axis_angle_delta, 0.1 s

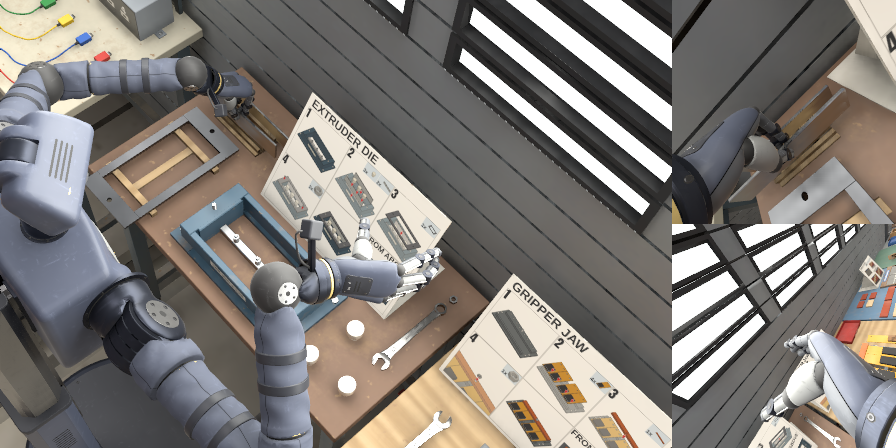R 431 -391 1479, 86 32 -40, 36 -93 3, 96, tips 15 -12 123, 21 106 124, 4 106 125, -13 107 122, -28 104 102. L 618 278 928, 0 0 -100, -99 16 0, 0, tips 16 -39 124, 21 -54 127, 5 -52 125, -13 -48 122, -28 -49 109. Base. Camera -118 -780 2677, 36 34 -87, 76 -65 6

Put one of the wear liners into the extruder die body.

right position: -0.2 -0.2 0.0; rotation: 0.73 -0.16 -0.66 0.3; thumb: 0.0 0.0 0.0; index: 0.0 0.0 0.0; middle: 0.0 0.0 0.0; ring: 0.0 0.0 0.0; little: 0.0 0.0 0.0
left position: -1.6 -0.2 3.4; rotation: 0.25 -0.87 0.42 0.2; gripper: 0.0; thumb: 0.3 -3.7 -2.0; index: -0.2 2.6 -1.3; middle: 0.0 0.8 -0.4; ring: 0.2 0.6 -0.3; little: 0.0 0.0 0.0
base: 0.0 0.0 0.0
